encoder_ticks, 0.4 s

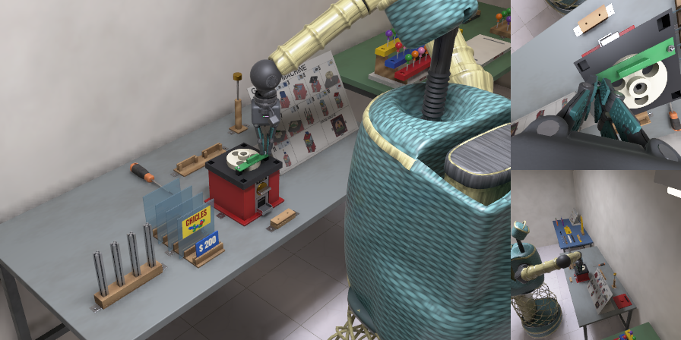R joints 123 22 54 116 -70 -60 -67, 621 8 184, 2 -2 -100, 56 83 0, 8. Torso joints 596. Base. Camera -712 978 1191, 68 -48 -55, -58 -82 0
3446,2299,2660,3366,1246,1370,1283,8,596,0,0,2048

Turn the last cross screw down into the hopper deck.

3475,2280,2624,3372,1273,1399,1584,0,596,0,0,2048
